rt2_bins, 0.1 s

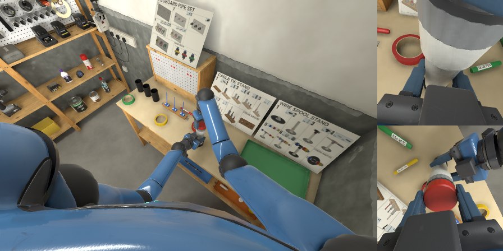R 572 47 239, 0 0 -100, -65 76 0, 57. L 571 48 100, 74 -41 -53, -48 -88 0, 49. Base. Camera 98 16 943, 53 12 -84, 22 -98 0

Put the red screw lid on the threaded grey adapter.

0 128 128 128 128 128 128 60 128 128 128 128 128 128 148 128 128 128
